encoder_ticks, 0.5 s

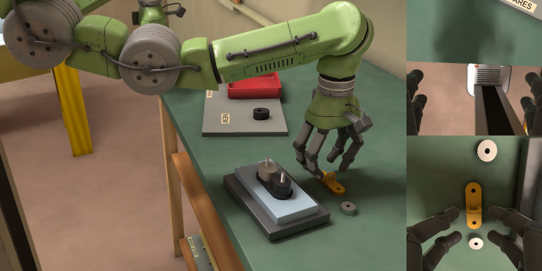R joints 18 15 45 43 133 130 -70, 570 -355 37, 0 0 -100, -100 -9 0, 35, tips 18 -26 147, 18 26 147, -18 26 147, -18 -26 147. L joints -9 -54 87 82 114 155 -148, 357 154 96, 0 0 -100, 0 -100 0, 126, tips 18 74 147, 18 -74 147, -18 -74 147, -18 74 147. Torso joints 842. Base. Camera 168 -927 491, 24 83 -50, 95 -30 -3
2252,2215,2564,2543,3566,3523,1253,35,18,-26,147,18,26,147,-18,26,147,-18,-26,147,1948,1438,3035,2986,3341,3816,369,126,18,74,147,18,-74,147,-18,-74,147,-18,74,147,842,0,0,2048

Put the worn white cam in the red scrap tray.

2264,2075,2803,2545,3422,3721,1098,38,18,-27,147,18,26,147,-18,27,147,-18,-27,147,1948,1437,3035,2988,3341,3816,369,126,18,74,147,18,-74,147,-18,-74,147,-18,74,147,842,0,0,2048
